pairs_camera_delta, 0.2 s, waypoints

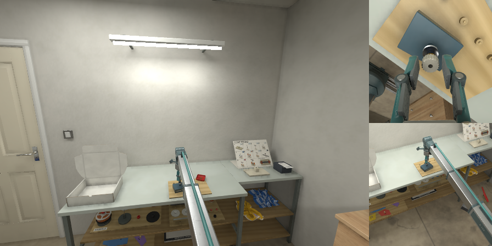R -36 450 1155, 0 98 19, 54 -16 82, 35. Base. Camera 765, 0 -98 -18

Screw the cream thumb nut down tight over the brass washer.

position x=+0 y=+0 z=+0 rotation rx=+0.0 ry=-33.9 rz=-6.3 | base forward=+0 left=+0 turn_left=+0.0
